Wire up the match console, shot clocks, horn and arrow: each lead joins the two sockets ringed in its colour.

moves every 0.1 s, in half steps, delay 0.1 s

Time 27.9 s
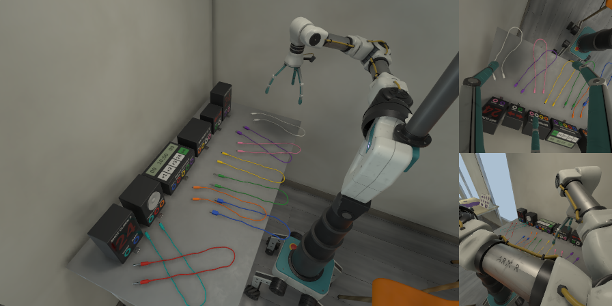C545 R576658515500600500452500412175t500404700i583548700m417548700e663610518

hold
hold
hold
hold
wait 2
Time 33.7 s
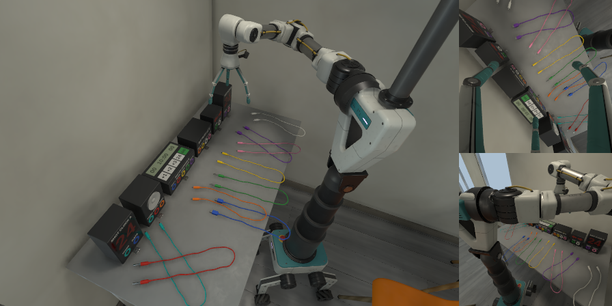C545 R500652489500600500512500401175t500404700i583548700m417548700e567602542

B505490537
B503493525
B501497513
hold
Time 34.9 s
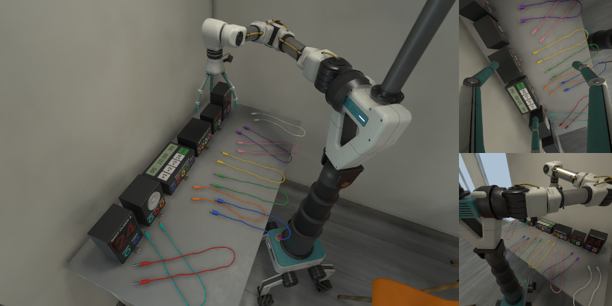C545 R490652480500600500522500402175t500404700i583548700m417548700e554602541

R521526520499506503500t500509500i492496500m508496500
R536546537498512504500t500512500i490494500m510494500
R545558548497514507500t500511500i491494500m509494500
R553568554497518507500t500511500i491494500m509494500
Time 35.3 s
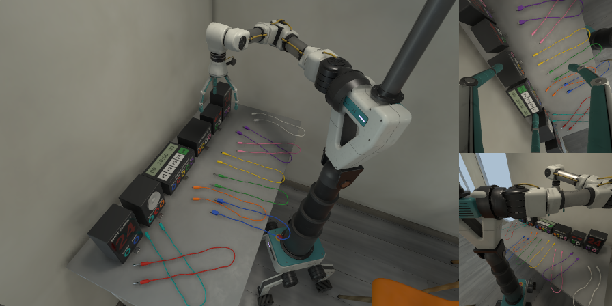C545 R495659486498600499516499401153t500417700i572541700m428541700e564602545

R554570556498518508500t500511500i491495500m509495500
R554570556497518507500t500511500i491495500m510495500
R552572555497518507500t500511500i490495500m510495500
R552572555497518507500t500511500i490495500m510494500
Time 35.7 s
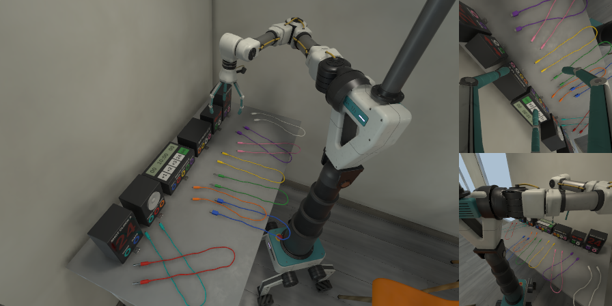C545 R504673496494600498504498400123t500432700i560534700m441534700e583600550

R553572557498520508500t500511500i490494500m509494500e599482506
R553572557498520508500t500511500i490494500m510494500e594484502
R553572557498518508500t500511500i490494500m510494500e587484497
R551574558497518507500t500511500i490494500m510494500e579482495
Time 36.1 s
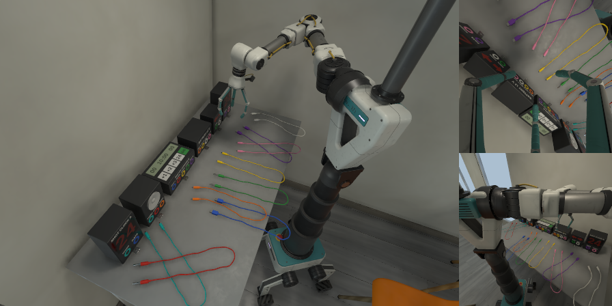C545 R512686507489599497492496400093t500448700i546527700m454527700e600597551

R548574560497518507500t500512500i490494500m510494500
R544572562497520507500t500512500i490494500m510494500
R542574563500518507500t500512500i490494500m511494500
R541574561500518507500t500512500i489494500m511494500e543492493
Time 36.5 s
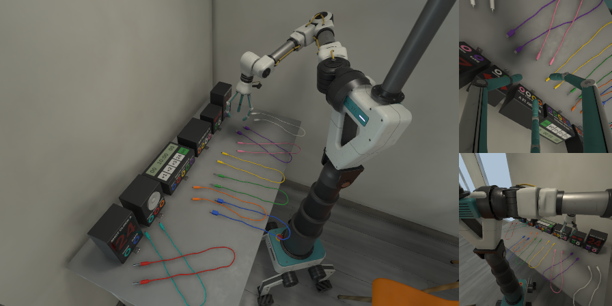C545 R520700518485599497481494402062t500464700i533519700m467519700e611594550

R540574562498518508500t500513500i489494500m511494500e535496493
R539574561497520507500t500513500i489494500m511494500e530500496
R541574564497520507500t500506500i490494500m510494500e527506495
R540574562498518508500t500504500i495497500m505497500
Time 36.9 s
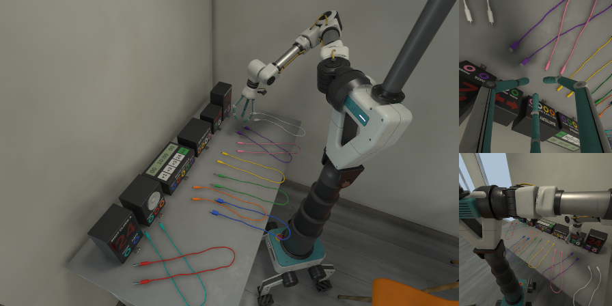C545 R527714530480598497470491405030t500479700i519511700m481511700e617594549

R540574562500518507500t500505499i496498499m504498499
R539572561499518505500t500511497i489493496m511494496
R535568558499518505500t500499500i499499500m501500500e503522501
R528556546499514505500t500496501e503524501
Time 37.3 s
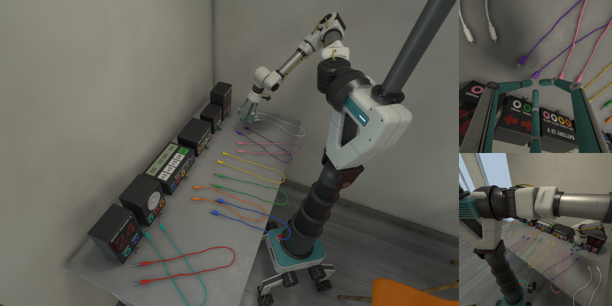C545 R533727541476597498460488409012t500487698i511506698m489506698e620596548

R521540532499510505500e507520500
R512520516
Rm499500500
hold
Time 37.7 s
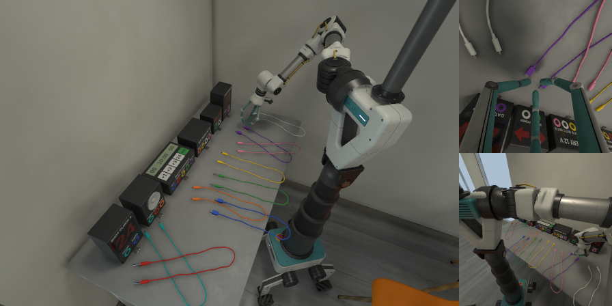C545 R536733546474596498456487411023t500482699i515509700m485509700e622598548

hold
hold
hold
R501498497
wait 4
R501496495
hold
hold
hold
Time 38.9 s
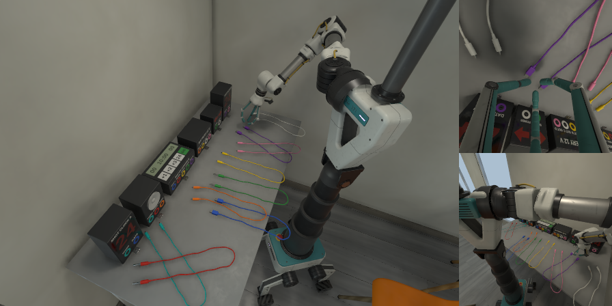C545 R536733546474596499456487411023t500482699i515509700m484509699e622598548

R504512495503506489500
R510528494504512479500
R514542492505516469500
R515548491504516467500
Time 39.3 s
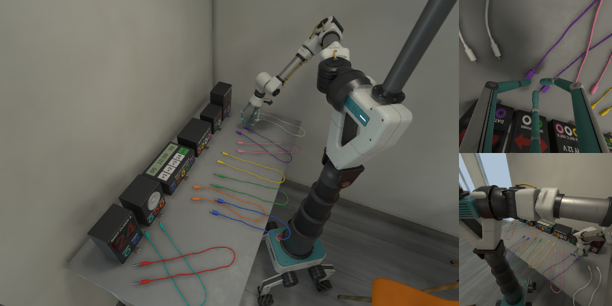C545 R538737545484599501450493414023t500482699i515509700m484509699e615600550

R512548493503512475500e402504512
R509544495502508485500e414500507
R505536497e435498504
R502526496e454502502
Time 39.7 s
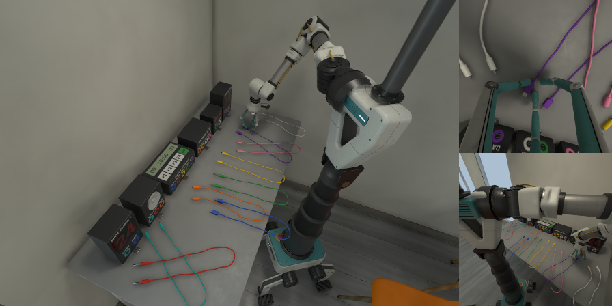C545 R541746545496600503445500417023t500482699i515509700m484509699e601600551

R503514498e475502501
hold
hold
Rt500502500i498499500m502499500
Rt500505500i496498500m504497500
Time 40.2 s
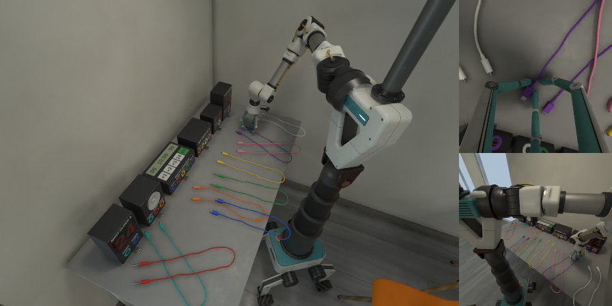C545 R541748545496600503445500417022t500482699i515509700m484509699e598601551

R501500497i496497500m504498500
Rt500505500i496497500m504498500
Rt500499500i496498500m501500500
Rt500499500i496498500
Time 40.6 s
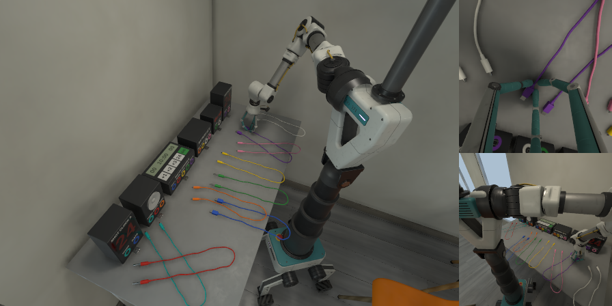C545 R541748545496600503445500417013t500486700i510505699m488508700e598601551

Ri496498500
Ri496498500m500499500
Ri496498500
Ri496498500
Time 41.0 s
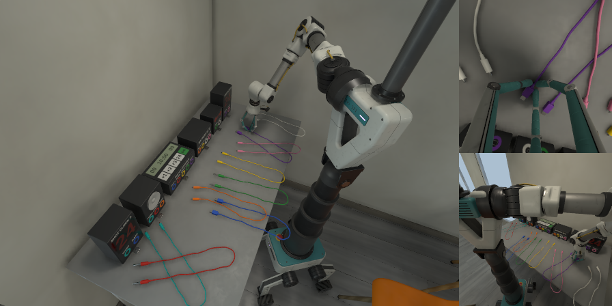C545 R541748545496600503445500417011t500485700i505503700m487508700e598601551

Ri495497500
Ri495497500
Ri498499499m502499499
Rt500508498i492495496m510494497
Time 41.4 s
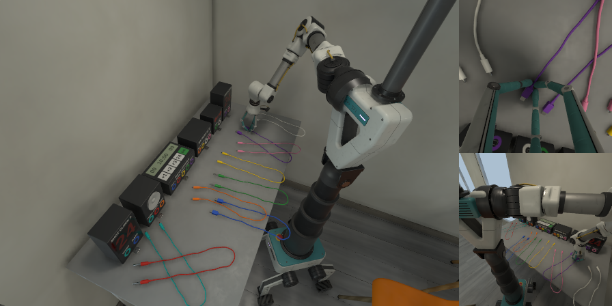C545 R541748545496600503445500417008t500485700i502501700m488507700e598601551

Rt500514495i485491492m517490493
Rt500515495i483489491m517490493
Rt500512496i486491493m511493495e486494499
hold
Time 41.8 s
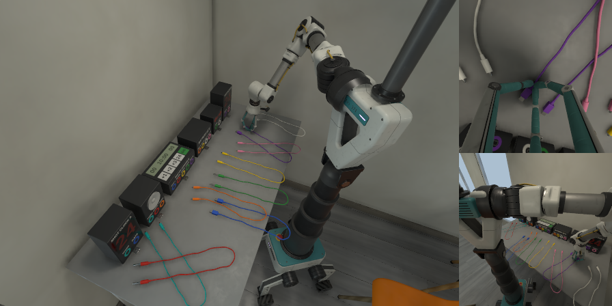C545 R541748545496600503445500417001t500488699i501501699m494504698e597600551

hold
R501498497
hold
hold
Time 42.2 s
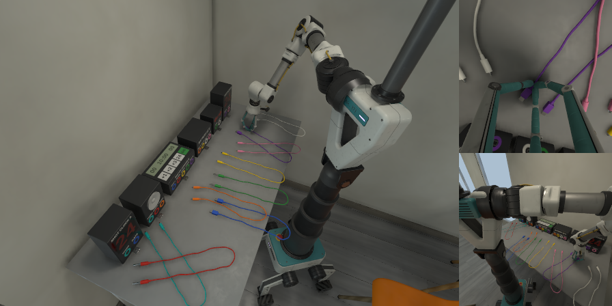C545 R541748545496600503445500417001t500488699i501501699m494504698e597600551

hold
hold
R501486497t500517494i478487489m518490492
R501470497500498500500t500522491i473484485m524486488
R500446500500492500500t500522491i472484484m524486487
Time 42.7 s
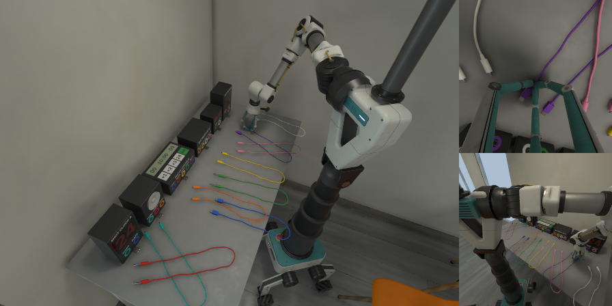C545 R541747545496600503445501417000t500488699i501501699m494503698e598599551

R496428505501486502500
R475432532501482502500t500522491
R451448558501480502500
R431470579501478502500
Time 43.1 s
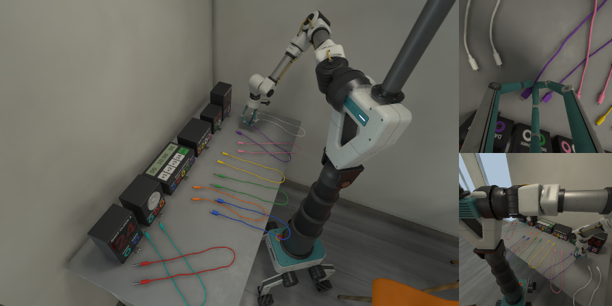C545 R538736548494600503452500412000t500489699i501501699m495503697e602594551

R425486585503478501500
R427508576504478502500
R434524561504480502500
R448536538502486503500
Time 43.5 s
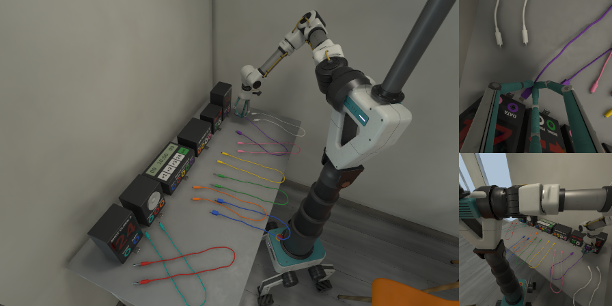C545 R525735563493600503465501406000t500489699i501501699m495503697e593597551

R464536522501492502500
R484524508
R494508501
hold
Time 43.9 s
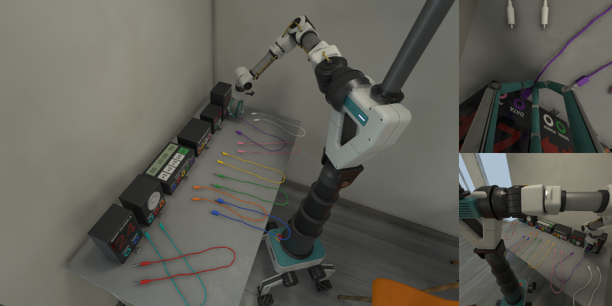C545 R518741567492600503469500405000t500489699i501501699m495503697e587601551

hold
hold
hold
hold
hold
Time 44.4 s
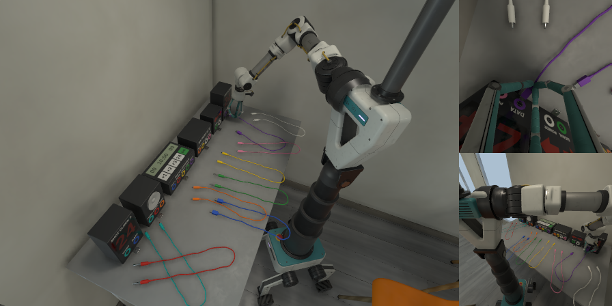C545 R518741567492600503469501405000t500489699i501501699m495503697e587601551

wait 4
R505496497
hold
hold
hold
R501498497
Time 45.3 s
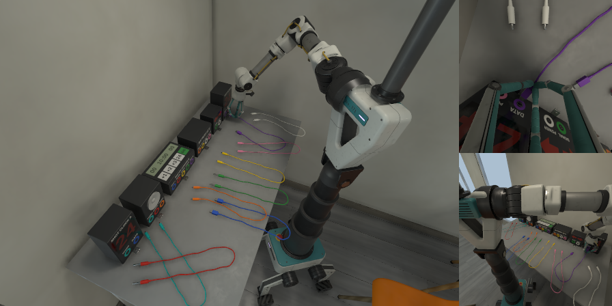C545 R519741567492600503469501405000t500489699i501501699m495503697e587601551

R501498497502498499500
R495500499505494501500
R489502497508490502500
R487502498
R488500500504494500500
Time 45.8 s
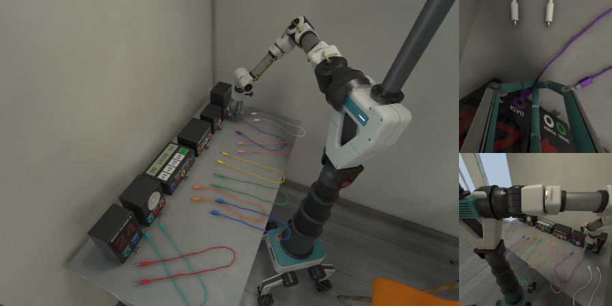C545 R517741567491599506474504404000t500489699i501501699m495503697e586601551

R490498503
R492496502
R493496500
R493496500
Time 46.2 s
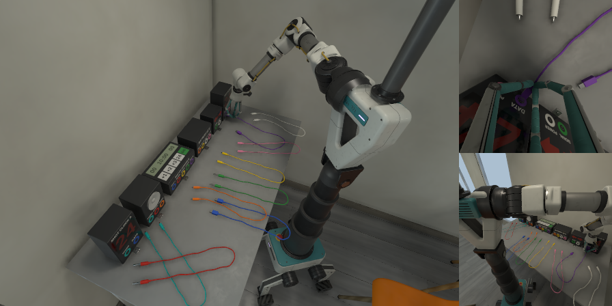C545 R515741568492599507475505403000t500489699i501501699m495503697e585602550

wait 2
Rt500525489i468482481m527484485
Rt500528487i465480478m531482482
Rt500531485i461478474m534480479
Ri461478475
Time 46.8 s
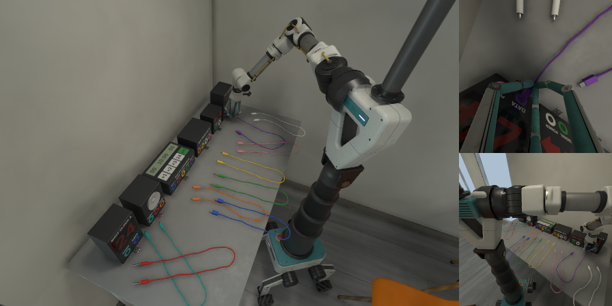C545 R515741568492599507475505403000t500489698i501501699m495503697e584602550

hold
Rt500531486
hold
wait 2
R497496502503500510500t500538480i454473466m542476472
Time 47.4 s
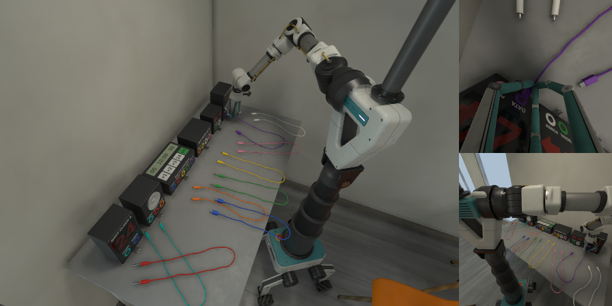C545 R514741568492599507475505403000t500489698i501501699m495503697e584602550

R494496501506500515500t500540479i452472464m543475470
R490496503508500521500t500540479i451471463m544474470
R487496501508500521500e514504503
R482496501m543475470
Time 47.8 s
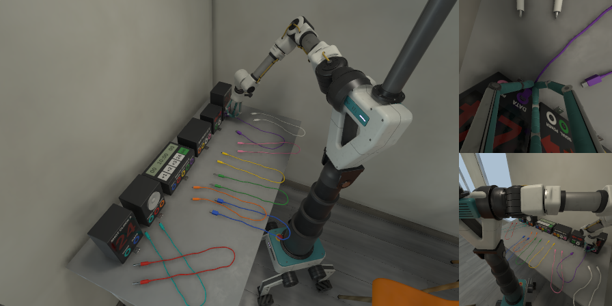C545 R514741569483598511474507404000t500489698i502501699m496502696e587601551

R480494498
R475492501
R472492500
R472492500
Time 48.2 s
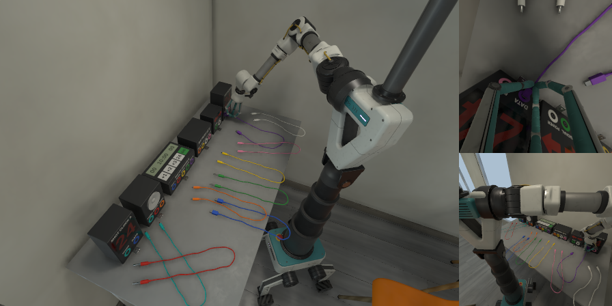C545 R512741569481597512473507404000t500490698i502501699m498502696e587602551

R481494500
hold
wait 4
R487494498t500533484i457475471m535479478
R493494497t500528488i463479477m529483484
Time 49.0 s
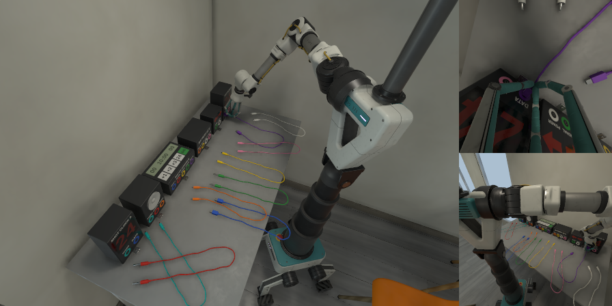C545 R512741569481597512473507404000t500490698i502501699m497502696e587602551

R502496496t500525490i467481481m525485487
R507498496t500523490i469483482m523487488
R507498496t500516494i479488488m514491493
R504498495500500500500t500503499i499499497m499500500
